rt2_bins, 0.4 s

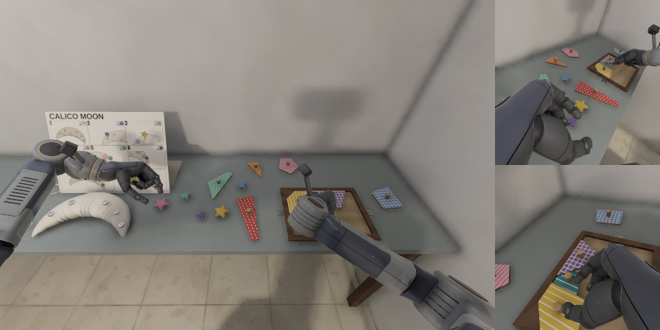R 549 -207 838, 67 16 -72, 20 -98 -4, 17, tips 15 24 125, 15 69 125, 7 44 74, -10 41 66, -22 39 59. L 481 262 931, -47 -62 -63, -80 60 0, 17, tips 15 -24 124, 15 -69 125, 6 -44 74, -10 -40 66, -22 -39 59. Base. Head 0 41. Camera 117 1 1359, 75 0 -66, 0 -100 0

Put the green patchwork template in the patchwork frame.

0 122 202 132 123 127 171 209 128 128 128 128 128 128 128 128 128 128 128 128 128 128 128 128 128 128 128 128 128 211 128 128 128 128 128 128 128 128 128 128 128 128 128 128 128 128 128 128 128 128
